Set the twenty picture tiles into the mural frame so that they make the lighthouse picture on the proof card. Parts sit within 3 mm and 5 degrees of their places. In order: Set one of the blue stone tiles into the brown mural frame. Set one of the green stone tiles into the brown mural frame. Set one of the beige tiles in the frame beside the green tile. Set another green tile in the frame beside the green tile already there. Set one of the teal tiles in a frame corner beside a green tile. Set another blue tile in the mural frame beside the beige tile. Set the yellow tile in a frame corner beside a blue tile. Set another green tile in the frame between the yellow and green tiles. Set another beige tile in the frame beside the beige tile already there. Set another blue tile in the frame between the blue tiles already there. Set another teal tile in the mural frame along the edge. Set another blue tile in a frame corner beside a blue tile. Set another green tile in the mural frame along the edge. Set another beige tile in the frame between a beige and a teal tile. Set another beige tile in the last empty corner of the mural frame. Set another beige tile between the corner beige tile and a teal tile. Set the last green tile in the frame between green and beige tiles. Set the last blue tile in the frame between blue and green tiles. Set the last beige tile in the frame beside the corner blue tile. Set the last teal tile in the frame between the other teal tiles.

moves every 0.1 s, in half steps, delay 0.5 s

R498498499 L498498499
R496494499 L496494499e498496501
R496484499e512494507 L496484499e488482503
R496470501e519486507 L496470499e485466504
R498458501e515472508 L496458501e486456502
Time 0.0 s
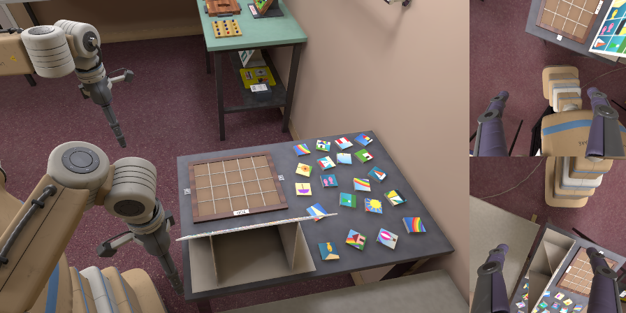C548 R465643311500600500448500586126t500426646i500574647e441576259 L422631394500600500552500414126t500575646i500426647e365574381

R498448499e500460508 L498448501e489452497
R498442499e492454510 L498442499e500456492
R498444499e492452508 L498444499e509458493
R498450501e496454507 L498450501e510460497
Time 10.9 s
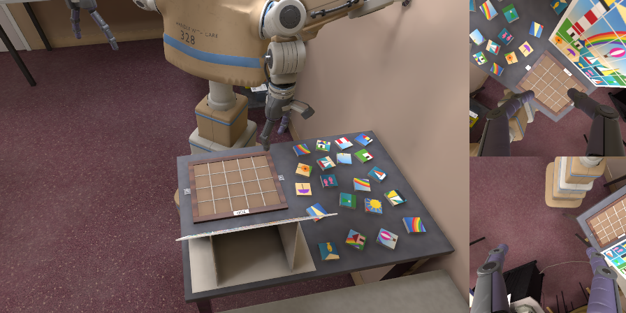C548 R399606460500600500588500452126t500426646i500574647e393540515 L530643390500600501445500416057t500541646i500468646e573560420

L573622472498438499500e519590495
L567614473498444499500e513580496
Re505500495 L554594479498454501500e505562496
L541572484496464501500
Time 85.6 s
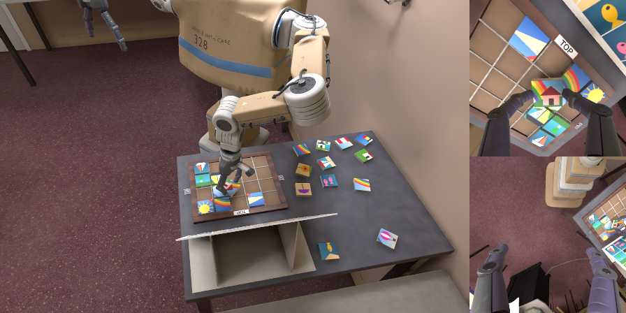C548 R407606460500600500581500442126t500426646i500574647e408541516 L494700394497600496433495426045t500531646i500469646e543603384

L477504498499520502500
hold
hold
L502496501
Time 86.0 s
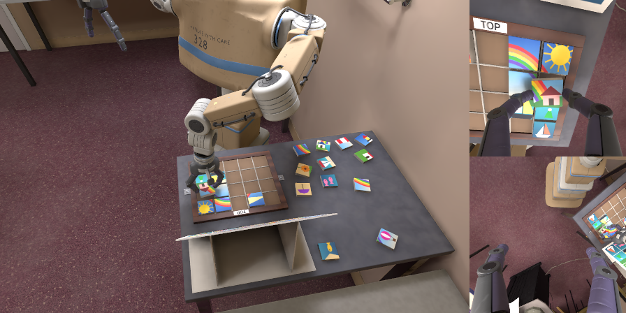C548 R407606461500600500582500442126t500426646i500574647e408541516 L475702394495600499405495471045t500531646i500469646e526604389

hold
hold
hold
L502498499
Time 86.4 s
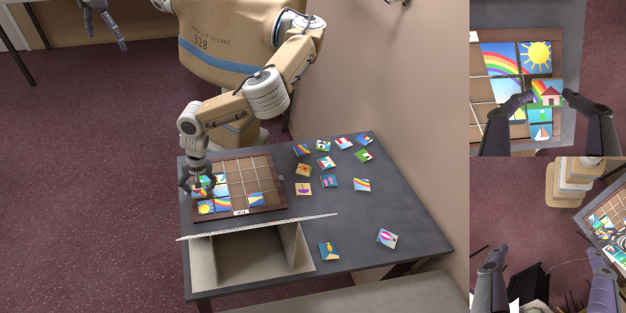C548 R407606461500600500582500442126t500426646i500574647e408541516 L470703393494600499402494483045t500531646i500469646e521604392

L504498499
hold
L502498501500502500500
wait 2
L502504501
L502512501
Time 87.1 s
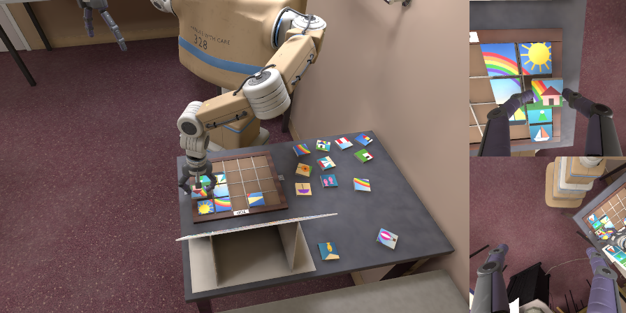C548 R407606461500600500581500442126t500426646i500574647e408541516 L470703393494600499402494483045t500531646i500469646e521604392

L501514502
L501510502
L502504501
L502502501
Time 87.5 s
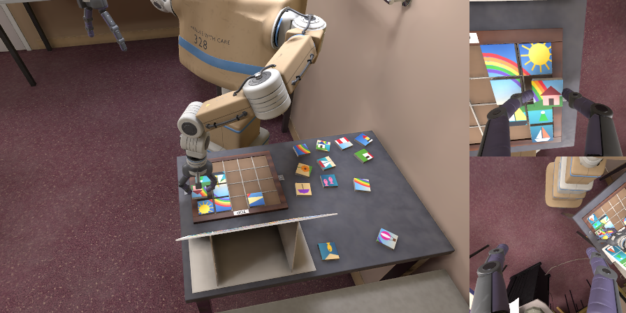C548 R407606461500600500581500442126t500426646i500574647e408541516 L470703393494600499401494484045t500531646i500469646e521605392

hold
hold
hold
L502498501t500494499i500509499
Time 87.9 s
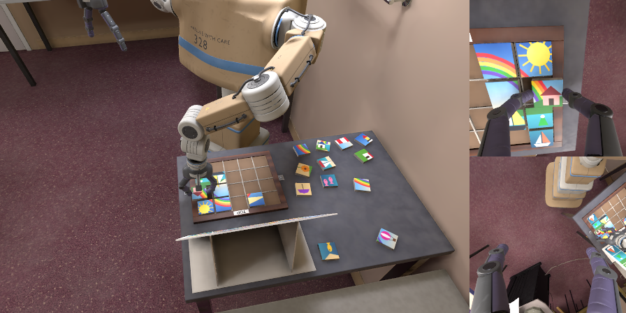C548 R407606461500600500581500442126t500426646i500574647e408541516 L470706393494600499401494484045t500531646i500469646e520607392

L502496501501500498500t500501500i500501500
L501492502502500485500t500502500i500498500
L498488501504500470500t500503500i500497500
L496486501504500464500t500502500
L499486504505500465500
L508490506502500479500t500501500
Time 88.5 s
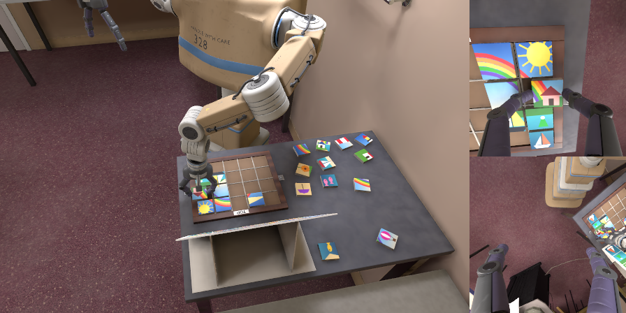C548 R407606461500600500581500442126t500426646i500574647e408541516 L470707393494600499401494484046t500531646i500469646e520607392

L516494506t500501500i500499500
L523498502
L521500502
L513500503
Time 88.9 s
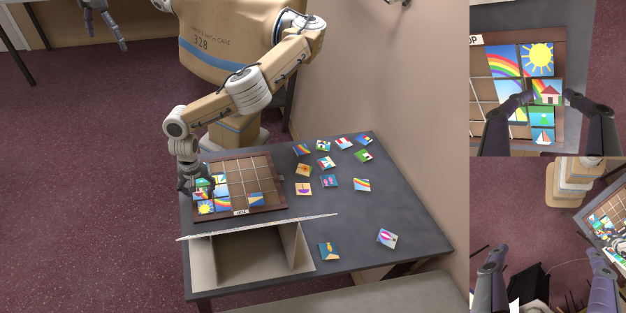C548 R407606461500600500581500442126t500426646i500574647e408541516 L470705392511599502402511484051t500534646i500466647e508607400

L509498504
hold
hold
L502498501
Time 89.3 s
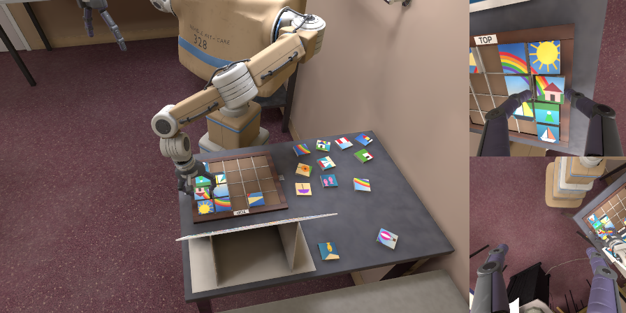C548 R407606461500600500582500442126t500426646i500574647e408541516 L473705393521598503403521484053t500535646i500466647e503608405

hold
L502496501t500506500i500494500
L501488502t500507500i500493500
L503480503500498500500
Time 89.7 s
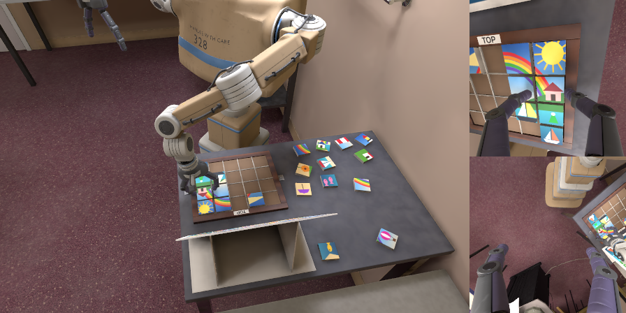C548 R407606461500600500581500442126t500426646i500574647e408541516 L474705394521598503403521484054t500535646i500465647e505608403

L515478510496486501500
L532482518494470502500
L557484526490450503500e560478454
L585488531487432504500e584480444
L614490523485418504500e603480438
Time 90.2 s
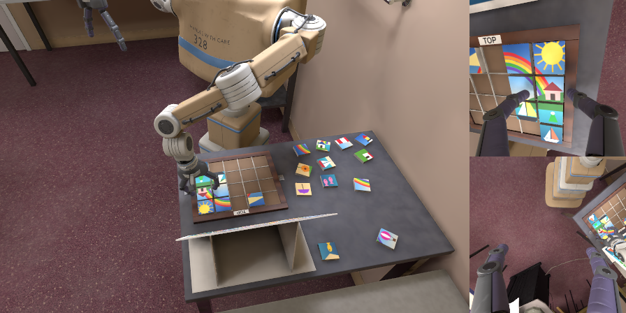C548 R407606461500600500581500442126t500426646i500574647e408541516 L474704394521598503403521484064t500541646i500461647e505607403

L632494511485410506500e625488443
L641496499489414505500e636494452
L639498487491420505500
L638498474492426502500
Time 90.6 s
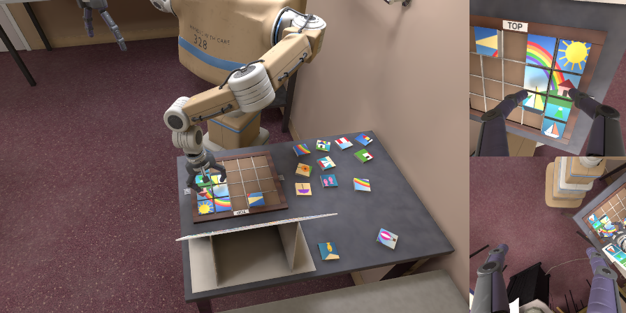C548 R407606461500600500582500442126t500426646i500574647e408541516 L482700397518598503411518458067t500542646i500459647e513604397

L640500466492430502500
L636498458495438504500
L637498454495440504500
L632496451494444502500
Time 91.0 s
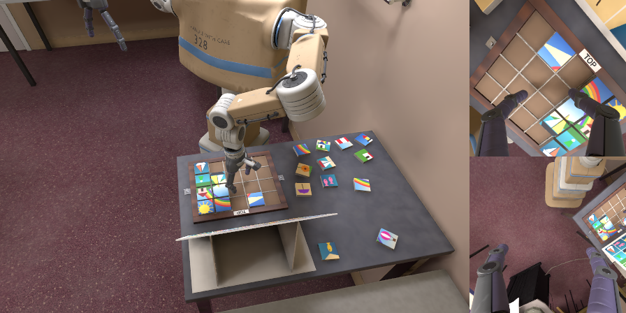C548 R407606461500600500581500442126t500426646i500574647e408541516 L509700399512599502451507413067t500542646i500459647e539601385

L629496448494448502500
L628498444494450502500
L627498442497452503500
L624496439497454503500
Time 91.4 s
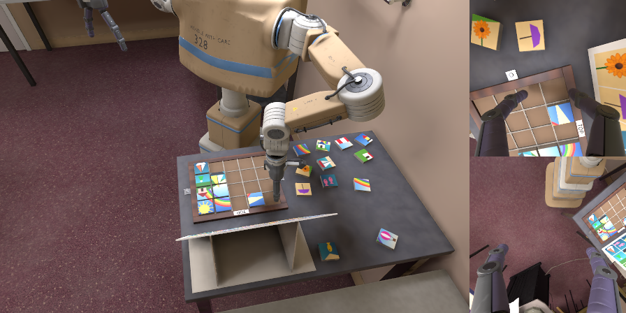C548 R407606460500600500581500442126t500426646i500574647e408541516 L538700391508600502499502400067t500542646i500459647e573602386

L624496437496456501500
L623498435496456501500
L619500436496458501500
L613504436496462501500
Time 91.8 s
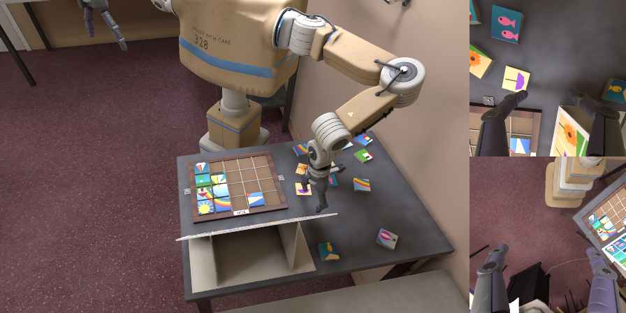C548 R407606460500600500581500442126t500426646i500574647e408541516 L565700379505600501536499407067t500542646i500459647e600604399

L606510440498466501500
L585516448498472501500
L564518460498480499500
L541516474498488499500
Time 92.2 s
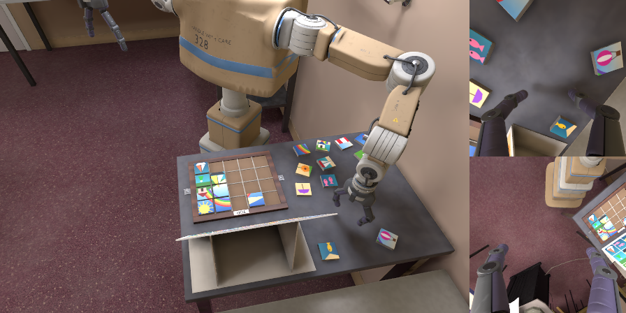C548 R407606460500600500581500442126t500426646i500574647e408541516 L591700366502600501564500423067t500542646i500459647e609605408

L521508486498494499500
L509502493
hold
hold
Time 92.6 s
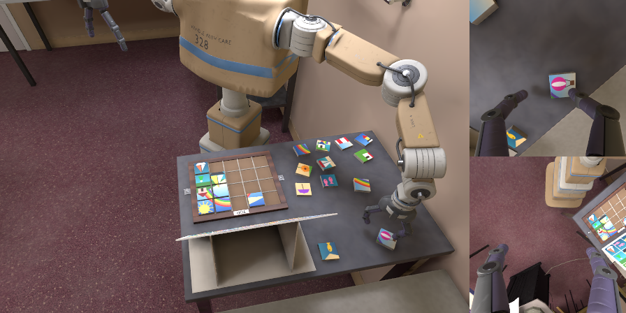C548 R407606460500600500582500442126t500426646i500574647e408541516 L612703354499600501581501441067t500542646i500459647e604607403

hold
hold
hold
L495494505
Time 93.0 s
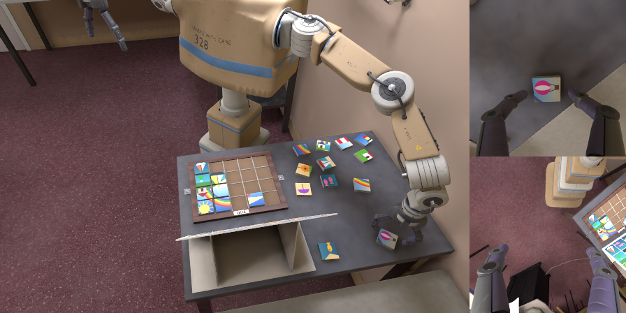C548 R407606460500600500582500442126t500426646i500574647e408541516 L617706351500600501583500444067t500542646i500459647e598610398

hold
hold
hold
L497514505500498500500t500490500i500510500
L497528505t500488500i500512500
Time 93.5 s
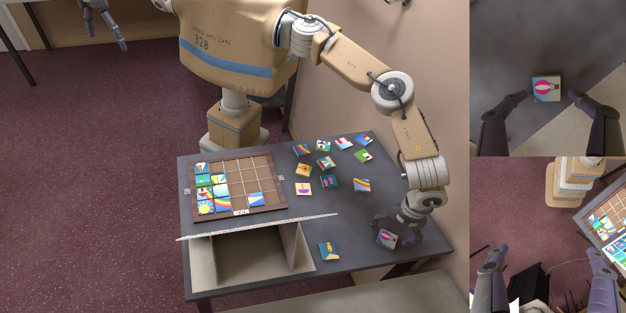C548 R407606460500600500581500442126t500426646i500574647e408541516 L617706351500600500583500444067t500542646i500459647e598610398

L497520505t500488500i500512500
Lt500488500i500512500
Lt500498499i500504499
Lt500495498i500510497
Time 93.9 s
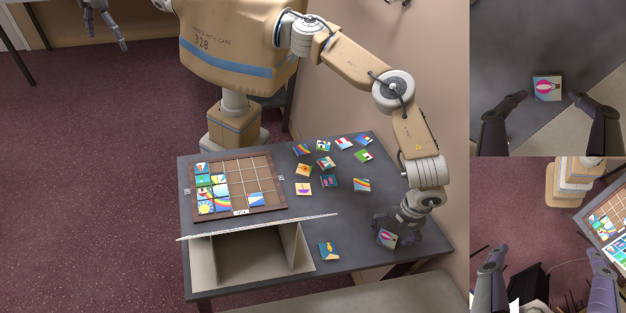C548 R407606460500600500581500442126t500426646i500574647e408541516 L616706351500600500583500444067t500542646i500459647e598610398

Lt500491497i500517495
L499494502i500516496
L499484502t500488497i500516496
L498472507498502501500
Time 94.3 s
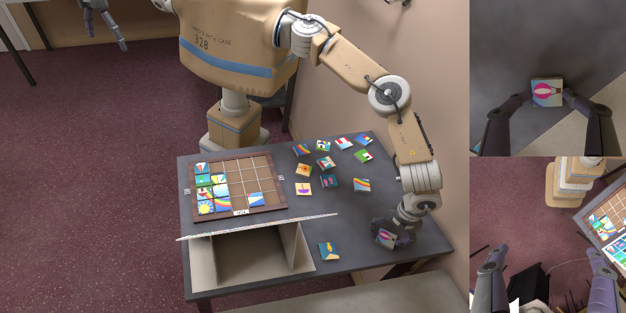C548 R407606460500600500581500442126t500426646i500574647e408541516 L616710351500600501583500445047t500531646i500468647e597613397

L490466517498512501500
L477462531500528500500t500488498
L459462548500548500500
L445466563500566500500
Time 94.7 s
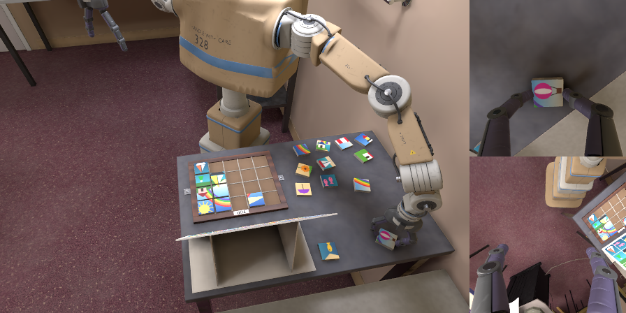C548 R407606460500600500581500442126t500426646i500574647e408541516 L616710351500600501583500445046t500532646i500470646e597613397

L432478570500582500500
L423488575502590501500
L416494573502594501500
L417496568502592501500
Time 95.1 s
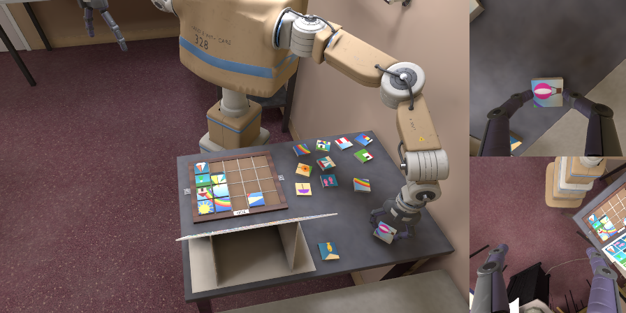C548 R407606460500600500581500442126t500426646i500574647e408541516 L613703355500600500575500434045t500531646i500470646e603608402

L415498567502594501500
L412496564502594501500
L411496560502594501500
L409498554502594501500
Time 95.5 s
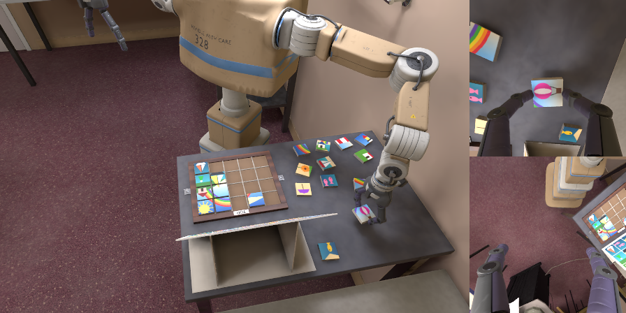C548 R407606461500600500581500442126t500426646i500574647e408541516 L599700369501600499525499403045t500531646i500469646e614606414

L409498548502592501500
L408496544502590501500
L407496540501590502500e439496438
L406498536501592502500e424492434
